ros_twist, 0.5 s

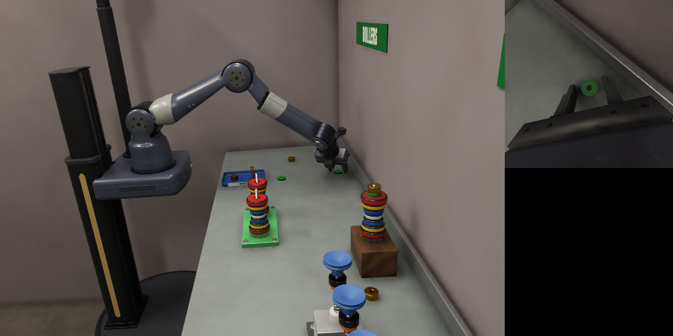R 731 62 18, 32 56 -77, 87 -49 0, 48. Base. Camera 487 -1329 580, -5 93 -36, 100 2 -9

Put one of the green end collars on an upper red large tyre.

twist: {linear: {x: 0.000, y: -0.001, z: -0.003}, angular: {x: 0.00, y: 0.00, z: 0.00}}
gripper: {position: 0.023}
cmd_vel: {linear: {x: 0.000, y: 0.000}, angular: {z: 0.000}}
